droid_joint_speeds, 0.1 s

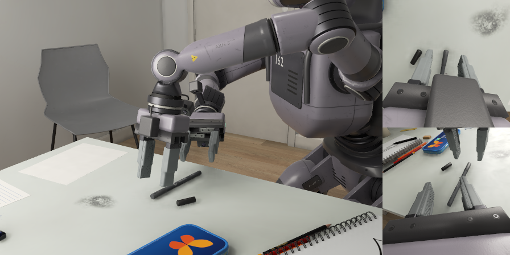R joints 75 -14 -85 66 -134 23 31, 466 307 51, 34 89 -31, 93 -37 -2, 50. L joints -52 143 35 75 115 -65 60, 564 387 46, 20 15 -97, 63 -78 0, 50. Torso joints 142. Camera 639 1170 399, -17 -93 -31, -98 19 -2

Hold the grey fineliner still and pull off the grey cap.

[-0.05, 0.04, -0.07, -0.02, 0.07, -0.12, -0.09, 0.89, -0.04, -0.02, -0.06, 0.15, -0.11, 0.17, 0.15, 0.66, 0.000]
